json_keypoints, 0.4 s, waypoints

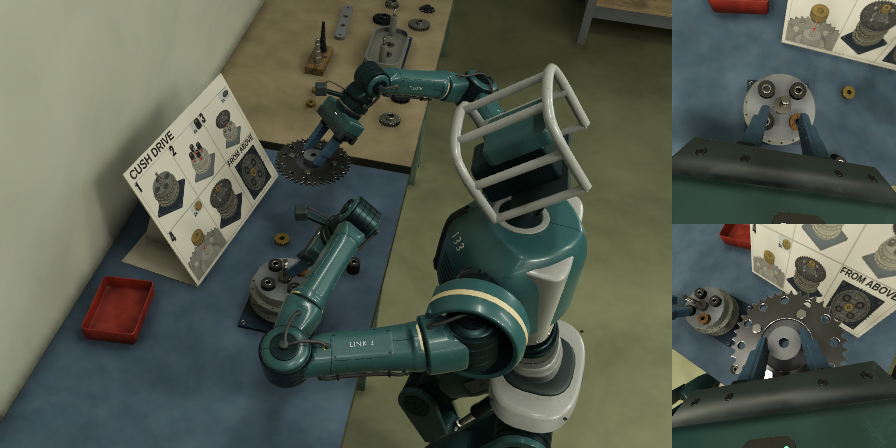R 500 -194 1069, 43 45 -78, 73 -69 1, 43. L 426 73 1004, 58 -1 -81, -4 -100 -1, 41. Base. Camera 4 1147 2168, 23 -70 -67, -94 -35 5
{"right": {"points": [448.0, -247.8, 1163.5, 476.6, -172.4, 1069.2, 522.7, -215.6, 1069.7]}, "left": {"points": [356.0, 74.2, 1101.6, 424.5, 42.3, 1003.6, 426.6, 103.0, 1004.2]}, "base": [0.0, 0.0, 0.000]}

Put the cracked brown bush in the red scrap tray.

{"right": {"points": [445.9, -248.3, 1166.8, 478.5, -176.0, 1072.9, 517.3, -212.4, 1073.4]}, "left": {"points": [360.8, 36.5, 1094.4, 435.7, 26.8, 996.4, 419.6, 85.3, 997.1]}, "base": [-0.1, 0.0, 0.000]}
